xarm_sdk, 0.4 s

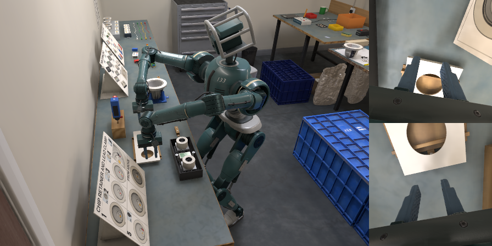R 450 -191 76, -1 0 -100, 94 -34 -1, 34. L 548 92 75, -1 1 -100, 94 -34 -1, 34. Base. Camera 950 1037 971, -44 -70 -57, -85 53 0
right.set_servo_cartesian([449.9, -190.6, 75.9, -179.6, 0.2, 70.0])
right.set_gripper_position(267)
left.set_servo_cartesian([547.9, 91.7, 75.2, -179.5, -0.2, 70.2])
left.set_gripper_position(265)
base.move(0.0, 0.0, 0.0)

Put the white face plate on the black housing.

right.set_servo_cartesian([449.1, -187.7, 56.9, -179.6, 0.2, 70.0])
left.set_servo_cartesian([549.3, 90.0, 56.1, -179.6, -0.2, 69.9])
